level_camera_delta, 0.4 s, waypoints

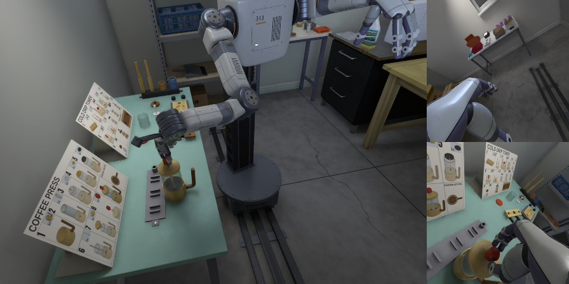R -212 578 647, 0 100 0, -50 1 87, 27, tips 14 24 124, 23 67 125, 6 64 124, -10 43 56, -22 42 51. L 399 232 636, 0 100 0, -43 0 90, 96, tips 15 12 123, 21 -106 124, 4 -106 125, -13 -107 122, -28 -104 102. Base. Camera 776, -5 63 78, 100 8 0

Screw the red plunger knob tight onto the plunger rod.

R499499501500400500508t501498500i499504500m501507500r500499507l501496506 L501500501500500500500 B500500500
